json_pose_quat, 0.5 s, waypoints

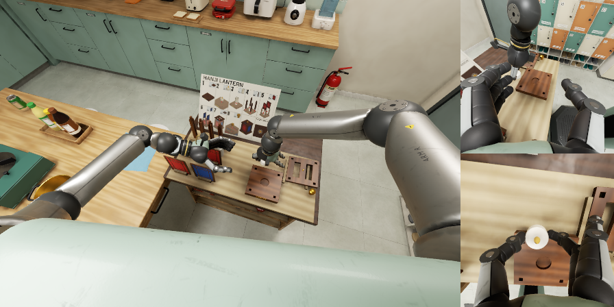R 570 -118 90, 23 -5 -97, -4 -100 5, 33, tips 0 -27 145, 23 87 142, 0 24 146, -23 87 142. L 470 48 256, 5 -94 -34, -100 -5 0, 84, tips 0 52 145, 23 -50 146, 0 -50 146, -23 -50 146. Base. Head 6 58. Camera 124 8 851, 52 5 -85, 10 -100 0
{"right": {"position": [0.570, -0.118, 0.090], "rotation": [0.025, 0.993, -0.018, 0.117], "gripper": 0.033, "thumb": [0.000, -0.027, 0.145], "index": [0.023, 0.087, 0.142], "middle": [0.000, 0.024, 0.146], "ring": [-0.023, 0.087, 0.142]}, "left": {"position": [0.470, 0.048, 0.256], "rotation": [0.395, 0.595, -0.564, 0.415], "gripper": 0.084, "thumb": [0.000, 0.052, 0.145], "index": [0.023, -0.050, 0.146], "middle": [0.000, -0.050, 0.146], "ring": [-0.023, -0.050, 0.146]}, "base": [0.000, 0.000, 0.000], "head": [0.097, 1.016]}

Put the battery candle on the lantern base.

{"right": {"position": [0.479, -0.125, 0.087], "rotation": [0.031, 0.990, -0.014, 0.137], "gripper": 0.018, "thumb": [0.000, -0.019, 0.142], "index": [0.023, 0.089, 0.140], "middle": [0.000, 0.011, 0.142], "ring": [-0.023, 0.089, 0.140]}, "left": {"rotation": [0.394, 0.595, -0.564, 0.415], "gripper": 0.085}}
